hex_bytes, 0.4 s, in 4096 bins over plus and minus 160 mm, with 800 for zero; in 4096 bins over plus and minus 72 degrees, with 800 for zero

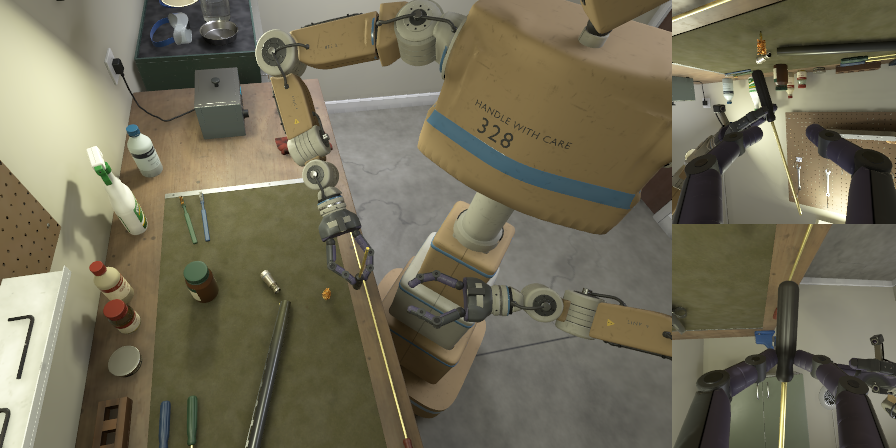R 81 747 400, 36 49 -80, 93 -11 35, 11, tips 0 -13 145, 0 15 146. L 198 732 349, -96 26 15, -15 0 -99, 41, tips 0 30 146, 0 -28 147. Camera 918, 4 81 58, 100 -5 0

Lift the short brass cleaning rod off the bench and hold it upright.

5A795291B82667476EFFA8008008008008008008007FE7FC800800800AAD800800800800800800
